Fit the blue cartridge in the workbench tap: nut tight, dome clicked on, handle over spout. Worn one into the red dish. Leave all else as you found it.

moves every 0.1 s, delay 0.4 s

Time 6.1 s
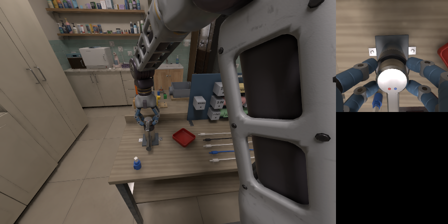C534 R471588360500600500600500509035t518475647i518526647m482526647r482474647e516482289

R500498500t500531483i500457474m500458474r500542474
R500496500t499529485i500459476m500461477r500539477
R500493501t498530484i500457473m500460475r500540475
R500490501t498534480i500452467m500455469r500544469
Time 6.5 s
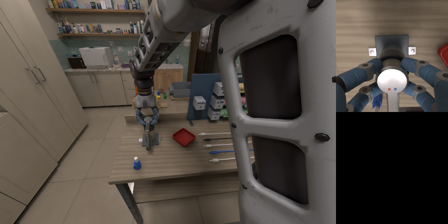C534 R471588360500600500600500509023t519481646i518520646m482519646r482481646e516482289

R500486501t498537477i500449462m500452464r500548464
R500483500t498539475i500447459m500450461r500550461
R500480500
R500483500
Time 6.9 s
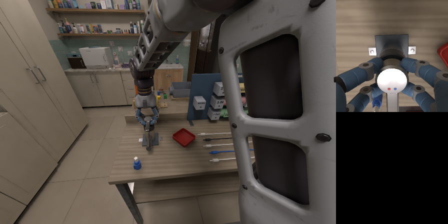C534 R471588360500600500600500510022t520481645i518520646m482518645r482482645e516482289

R500491500
R500499500
R500503500
hold
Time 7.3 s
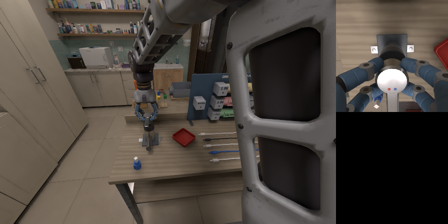C534 R471581360500600500600500509021t520482645i518520645m482518645r482483645e517481287

hold
hold
R494499497
R486500493
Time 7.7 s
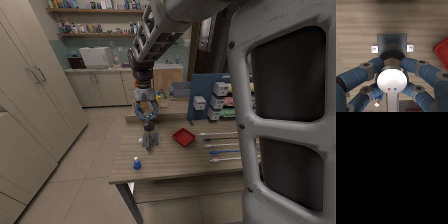C534 R471581360500600500600500509021t520482645i518520645m482518645r482483645e517481287

R475504487
R467508483
R463515480
R465523481
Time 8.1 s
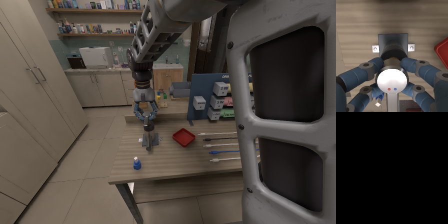C534 R469580359500600500600500509021t520482645i518520645m482518645r482483645e517481287

R470532484
R476538488500499500500
R481543490
R484544492i501448459m501450461r501550461
